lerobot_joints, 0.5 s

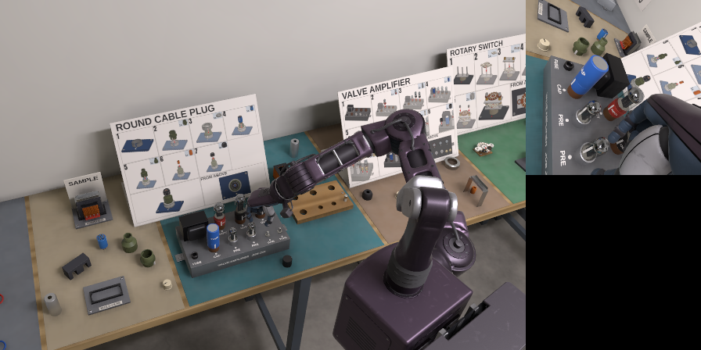R joints 107 35 -121 112 62 -42 60, 503 -40 122, -1 -2 -100, 84 54 -2, 19, tips 13 18 104, 13 63 106, 5 36 62, -8 34 56, -18 33 50. Torso joints 682. Base. Camera -213 533 1162, 56 -45 -69, -60 -80 4
{"j1.pos": 107.1, "j2.pos": 35.0, "j3.pos": -120.6, "j4.pos": 112.5, "j5.pos": 61.7, "j6.pos": -42.4, "j7.pos": 60.2, "grip.pos": 23, "thumb_x.pos": 12.6, "thumb_y.pos": 18.4, "thumb_z.pos": 104.3, "index_x.pos": 12.7, "index_y.pos": 62.7, "index_z.pos": 106.4, "middle_x.pos": 5.1, "middle_y.pos": 36.3, "middle_z.pos": 62.3, "ring_x.pos": -7.9, "ring_y.pos": 34.0, "ring_z.pos": 55.5, "little_x.pos": -17.9, "little_y.pos": 33.0, "little_z.pos": 50.2, "t1.pos": 682.3, "forward.pos": 0.0, "left.pos": 0.0, "turn_left.pos": 0.0}

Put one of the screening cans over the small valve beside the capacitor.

{"j1.pos": 107.8, "j2.pos": 35.6, "j3.pos": -120.5, "j4.pos": 112.9, "j5.pos": 61.9, "j6.pos": -43.1, "j7.pos": 60.1, "grip.pos": 30, "thumb_x.pos": 12.6, "thumb_y.pos": 11.3, "thumb_z.pos": 104.3, "index_x.pos": 12.8, "index_y.pos": 67.1, "index_z.pos": 105.5, "middle_x.pos": 5.0, "middle_y.pos": 36.4, "middle_z.pos": 62.5, "ring_x.pos": -7.9, "ring_y.pos": 34.0, "ring_z.pos": 55.6, "little_x.pos": -17.8, "little_y.pos": 33.1, "little_z.pos": 50.2, "t1.pos": 682.7, "forward.pos": 0.0, "left.pos": 0.1, "turn_left.pos": 0.0}
